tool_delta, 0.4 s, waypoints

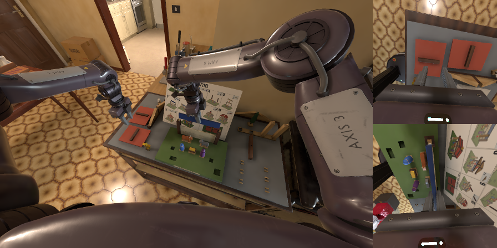R 62 467 387, 25 96 -9, 32 0 95, 7. L -320 531 437, 1 100 0, 24 0 97, 36. Base. Head 4 52. Camera 674, 0 79 61, 100 0 0

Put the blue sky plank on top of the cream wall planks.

R500501504500500500493 L500500500500500500500 B500500500
